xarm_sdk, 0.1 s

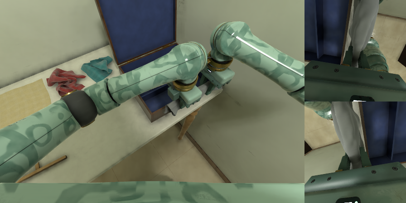R 467 -200 122, -1 -1 -100, 85 52 -2, 26. L 406 -100 120, 6 -9 -99, -86 -51 0, 16. Base. Head 0 58. Camera 133 0 565, 53 0 -85, 0 -100 0
right.set_servo_cartesian([467.0, -199.8, 122.4, -179.1, 0.0, 121.3])
right.set_gripper_position(199)
left.set_servo_cartesian([406.1, -100.4, 120.0, -179.8, -6.2, -59.1])
left.set_gripper_position(122)
base.move(0.0, 0.0, 0.0)
head.move(0.0, 58.0)

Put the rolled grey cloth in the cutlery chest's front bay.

right.set_servo_cartesian([467.6, -199.1, 109.8, -179.1, 0.0, 121.3])
right.set_gripper_position(171)
left.set_servo_cartesian([407.7, -100.0, 106.9, -179.7, -6.3, -59.1])
left.set_gripper_position(96)
